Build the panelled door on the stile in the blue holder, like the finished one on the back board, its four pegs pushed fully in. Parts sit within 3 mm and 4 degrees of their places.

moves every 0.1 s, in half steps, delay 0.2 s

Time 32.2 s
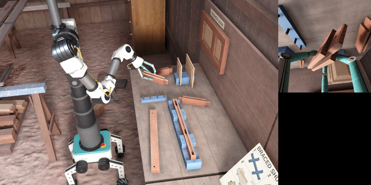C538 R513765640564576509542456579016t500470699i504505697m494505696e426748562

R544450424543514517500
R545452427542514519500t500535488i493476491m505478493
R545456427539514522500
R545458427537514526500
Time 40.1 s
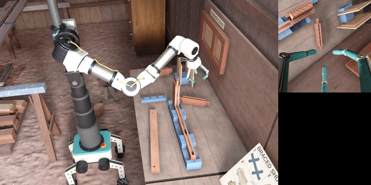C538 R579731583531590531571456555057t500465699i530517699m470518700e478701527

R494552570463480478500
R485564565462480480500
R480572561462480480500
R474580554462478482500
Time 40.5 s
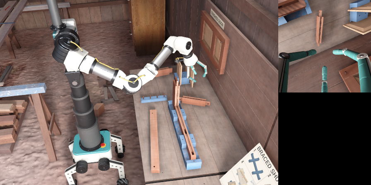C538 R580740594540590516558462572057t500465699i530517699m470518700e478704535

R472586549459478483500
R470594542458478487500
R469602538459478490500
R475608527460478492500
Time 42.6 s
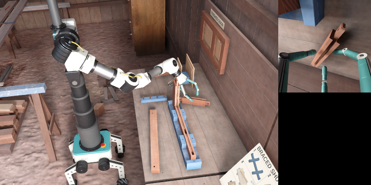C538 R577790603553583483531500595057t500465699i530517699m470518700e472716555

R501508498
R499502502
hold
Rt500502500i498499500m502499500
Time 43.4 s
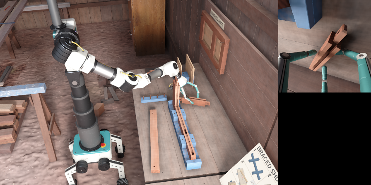C538 R578794603554583483530500595050t500469699i527516699m472516700e471716557

Rt500504500i496498500m505498500
Rt500499500i496497500m505498500
Ri496497500m504497500
Ri496497500m504497500
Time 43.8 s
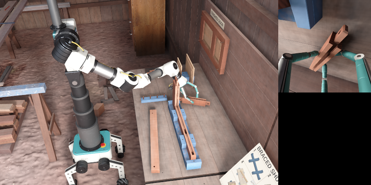C538 R578794603554583483530500595039t500474699i522513699m478513700e471716557

Ri496498500m504497500
Ri496498500m504497500
Ri496498500m505497500
Ri496497500m505497500
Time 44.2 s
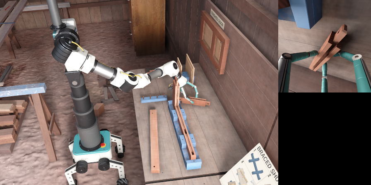C538 R578794603554583483530500595034t500471699i518511699m483510700e471716557

Ri496497500m505497500
Ri496497500m500499499
Ri500499500
Rt500511497i488493495m514491494
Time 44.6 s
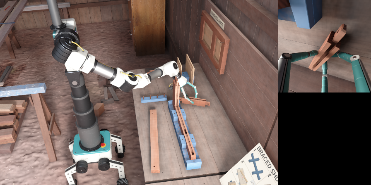C538 R578794603554583483530500595028t500470700i513508700m487508700e471716557

Rt500522493i476485488m527483488
Rt500531489i468479482m534479482
Rt500531489i477480486m523479486
R497496501m521478487
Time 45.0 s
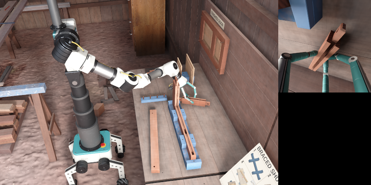C538 R578794603553583483531500595017t500472698i505507697m497507697e471716557

Rt500528491i478479487m521477487
Ri478478487m520477487
hold
Ri479478487m519476487
R497480501
R497452501i481478487m519476487
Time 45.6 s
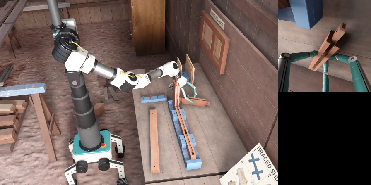C538 R578794603553583483530500595016t500472698i505506697m497506697e471716557

R498418499
R498392495t500530491i482478488m517476488
R496372488e525466454
R493358483
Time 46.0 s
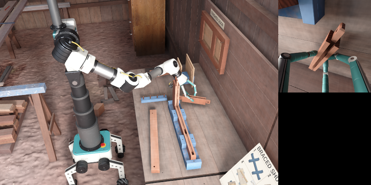C538 R578786602554583483530500595016t500471698i505505697m497506697e473714552

R492350474t500531490i483477488m516476488
R490348469m515475489
R490348462
R490350458i484477489m514475489
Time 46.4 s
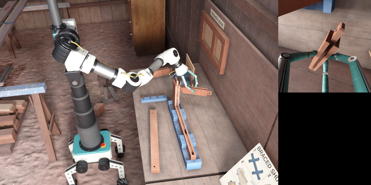C538 R578762599554583483530500595016t500470698i505505697m497505697e477708543

R490352452e523444453
R487352447i485478489m513475489
R487356442
R484358439499498502500i486477490m512475490
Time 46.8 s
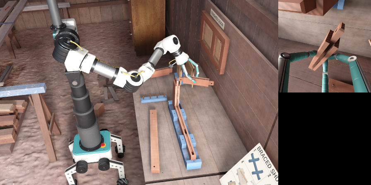C538 R576737591554583483530500595015t500470698i505504697m496504697e481699535

R484360433498492499500
R481362427495482496500i487477490m511475490
R480368420494474494500
R477372415489468494500
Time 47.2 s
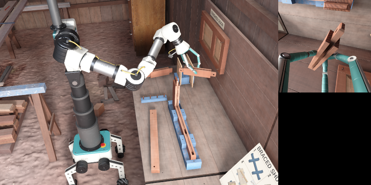C538 R574713580554583484528500596015t500469698i505504697m496504697e482690526

R477376409486464493500i489477489m511476490
R477382403483462494500
R476390396479460494500
R475398387476458496500
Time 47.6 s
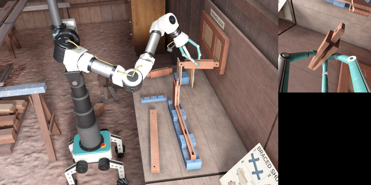C538 R572691565560579490509505599015t500469698i505504697m496504697e479682510

R472410382471458498500
R472426375468460501500
R472446375463462504500
R472466375462462505500
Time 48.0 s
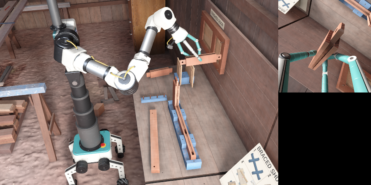C538 R568675546564577494485520597015t500469698i505504697m496504697e472673494

R473486380461464507500
R475504385460466511500
R476522394457468512500
R479536403456470516500
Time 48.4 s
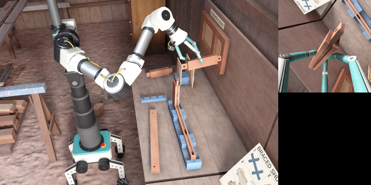C538 R564670524562578491463539584015t500469698i505504697m496504697e462668481

R481548410457472519500
R483556417458474521500t500533489i489477490m510476490
R484566426458474521500
R486572433458476523500
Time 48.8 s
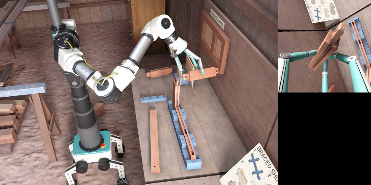C538 R560677506557580482445554564015t500469698i505504697m496504697e455667474

R486576440459476526500
R488580445458478528500
R490582450459480530500
R491586454459480530500
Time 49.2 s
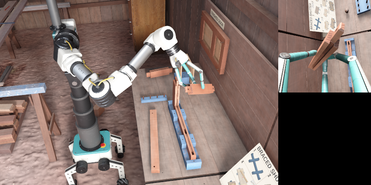C538 R558690493549582470429557541015t500469698i505503697m496504697e451669472

R493586461461482533500
R493590466461482533500
R494592470463484533500
R494594475462486535500
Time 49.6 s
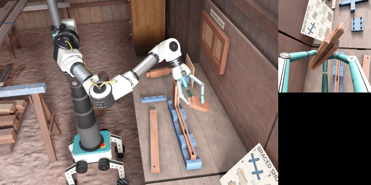C538 R556705483538581456415550519015t500469698i505503697m496504697e452672473

R495596477464486536500
R496598482463488538500e534526536
R497600484465488538500
R498602489465490538500
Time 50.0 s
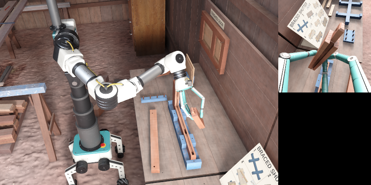C538 R555722477525577441405532501015t500469698i505503697m496504697e457677478

R499598496468492535500
R498596499475494529500
R497572501482496519500
R497540501
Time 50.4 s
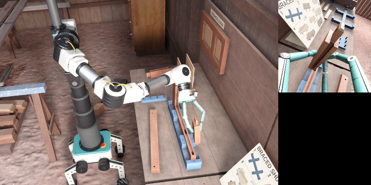C538 R554740474512568427401509492015t500469698i505503697m496503697e464683487

R497512503497498503500
R497500503t500535488i490477491m510477491
hold
hold
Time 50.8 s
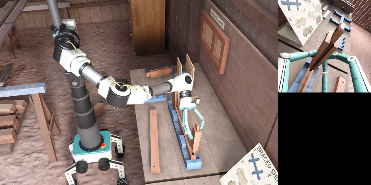C538 R554747474509564424401502490015t500469698i505503697m496503697e465686490

R496496501502500501500
R496498501503500503500
R496502501
R495508502
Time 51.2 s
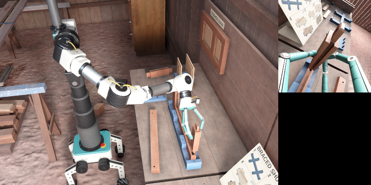C538 R554747474509565424401502490015t500469698i505503697m496504697e465686490

R497514503
R497514503
R498510499
R499506497
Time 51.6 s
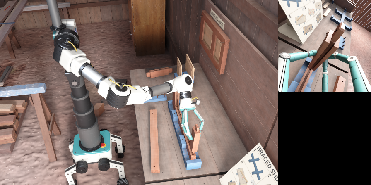C538 R554750474508565425401501490015t500469698i505503697m496504697e465687490

R497506503496500499500
R495510513490500499500
R494518521485500499500
R494526521485500499500
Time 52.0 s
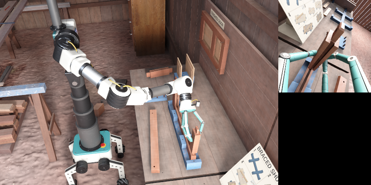C538 R554752474508565424401501490015t500469698i505503697m496504697e466688491

R496528518488500498500
R496526511
R497518508496500499500
R496512505
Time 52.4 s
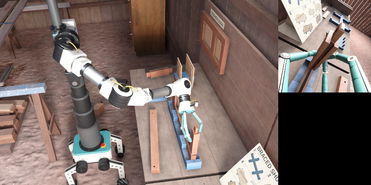C538 R553756476509559419401501490015t500469698i505503697m496504697e467691495

R497506503
hold
hold
Rt500527492i492483493m510489494
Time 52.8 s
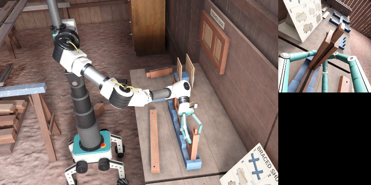C538 R553758477509558419401501490015t500469698i505503697m496503697e467692496

Rt500509498i497494498m502494498
Rt500499500i501500500m499500500
Rt500498500i501500500
Rt500499500i501500500m498500500
